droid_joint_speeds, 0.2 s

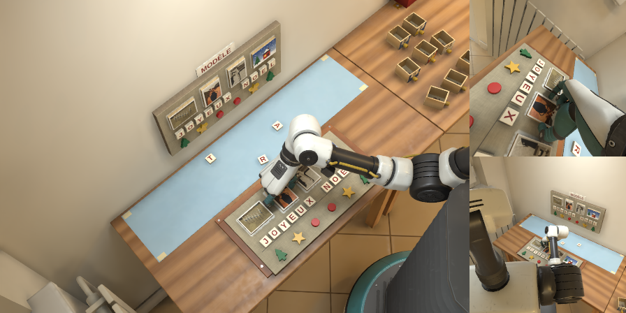R joints 25 0 88 24 -89 -43, 525 -159 25, -6 -4 -100, 67 74 -7, 37, tips 14 11 117, 15 82 117, 7 45 63, -10 43 56, -22 42 51. Torso joints 371. Base. Camera 454 399 1298, 15 -45 -88, -98 -16 -8

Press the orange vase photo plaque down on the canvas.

[-0.06, 0.10, 0.24, 0.10, -0.17, 0.08, 0.61, 0.009, -0.002, 0.000, 0.000, 0.000, 0.000, 0.000, -0.003, 0.008, 0.001, 0.001, 0.007, 0.000, -0.003, 0.005, 0.000, 0.000, 0.000, 0.00]
